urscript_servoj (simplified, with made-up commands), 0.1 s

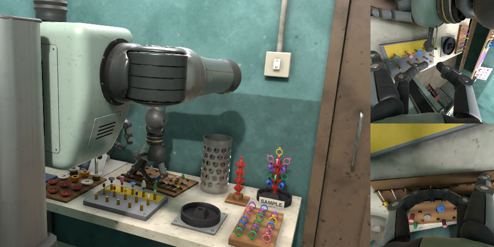R joints 88 10 -108 85 -68 0 85, 520 0 15, 1 5 -100, 17 98 5, 0, tips 0 -9 128, 23 94 136, 0 4 130, -23 97 134. L joints 111 52 -119 131 -33 9 -104, 411 43 181, 1 -64 -77, -8 -77 64, 16, tips 0 17 145, 23 -101 130, 0 -16 146, -23 -103 129. Torso joints 722. Base. Camera -531 -540 500, 91 36 -22, 38 -92 5
right: servoj([1.5437, 0.1722, -1.8930, 1.4888, -1.1921, -0.0003, 1.4881])
right: rq_move(255)
right: set_thumb([0.000, -0.009, 0.128])
right: set_index([0.023, 0.094, 0.136])
right: set_middle([0.000, 0.004, 0.130])
right: set_ring([-0.023, 0.097, 0.134])
left: servoj([1.9304, 0.9040, -2.0795, 2.2911, -0.5751, 0.1563, -1.8207])
left: rq_move(223)
left: set_thumb([0.000, 0.017, 0.145])
left: set_index([0.023, -0.101, 0.130])
left: set_middle([0.000, -0.016, 0.146])
left: set_ring([-0.023, -0.103, 0.129])
set_torso([0.722])
set_base([0.000, 0.000, 0.0000])

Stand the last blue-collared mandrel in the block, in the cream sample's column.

right: servoj([1.5887, 0.1867, -1.8982, 1.5499, -1.1911, -0.0015, 1.4965])
right: set_thumb([0.000, -0.007, 0.127])
right: set_index([0.023, 0.095, 0.135])
right: set_middle([0.000, 0.000, 0.128])
right: set_ring([-0.023, 0.093, 0.137])
left: servoj([1.9334, 0.9056, -2.0782, 2.2937, -0.5768, 0.1575, -1.8183])
left: rq_move(224)
left: set_index([0.023, -0.103, 0.129])
left: set_middle([0.000, -0.016, 0.147])
left: set_ring([-0.023, -0.103, 0.128])
set_torso([0.721])
set_base([0.000, 0.000, -0.0001])
